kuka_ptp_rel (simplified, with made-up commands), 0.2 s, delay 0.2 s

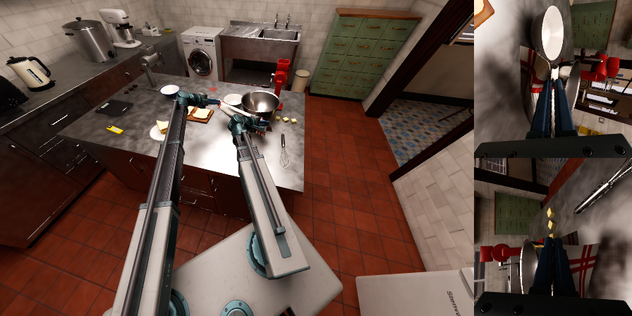R joints 17 37 49 -62 -67 -18, 549 -525 144, 13 -89 -43, -18 41 -89, 2. L joints -23 223 228 61 -61 -158, 870 -378 145, 15 -89 -43, 18 -40 90, 3. Torso joints 659. Camera 28 -39 704, 54 -31 -78, -49 -87 0

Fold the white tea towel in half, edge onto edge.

R: PTP_REL {A1 -0.06, A2 -0.5, A3 -0.5, A4 -0.02, A5 0.11, A6 0.34}
R: GRIP(0.0)
L: GRIP(6.1)
